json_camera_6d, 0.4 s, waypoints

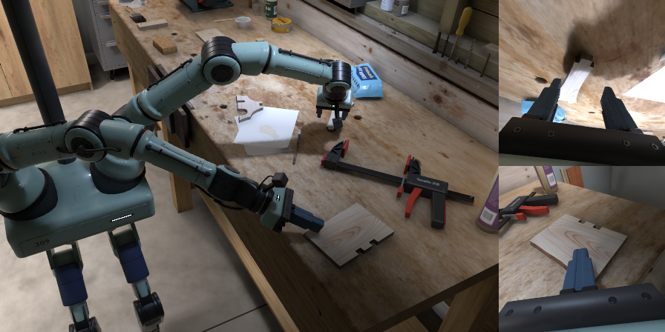R 149 131 973, 90 42 13, -17 61 -77, 0. L 248 -158 1320, 11 29 95, -98 -12 15, 62. Camera 744, 0 -78 -62
{"right": {"position": [0.149, 0.131, 0.973], "rotation": [0.401, -0.675, -0.620, -0.172, 0.609, -0.774], "gripper": 0.000}, "left": {"position": [0.248, -0.158, 1.320], "rotation": [-0.161, 0.948, -0.275, -0.981, -0.122, 0.153], "gripper": 0.062}}

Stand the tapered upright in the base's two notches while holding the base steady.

{"right": {"position": [0.149, 0.131, 0.973], "rotation": [0.401, -0.675, -0.620, -0.172, 0.609, -0.774], "gripper": 0.000}, "left": {"position": [0.250, -0.152, 1.325], "rotation": [-0.224, 0.945, -0.238, -0.961, -0.174, 0.213], "gripper": 0.052}}
